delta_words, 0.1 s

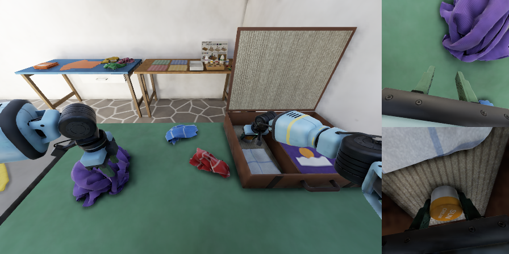R 338 549 527, -1 93 37, -100 -1 -1, 55. L -279 407 247, 0 100 -1, -19 1 98, 44. Base. Head 0 41. Camera 1377, 0 66 75, 100 0 0

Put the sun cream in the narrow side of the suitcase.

R down 3 tipaway 0 close 9 L right 0 E500500
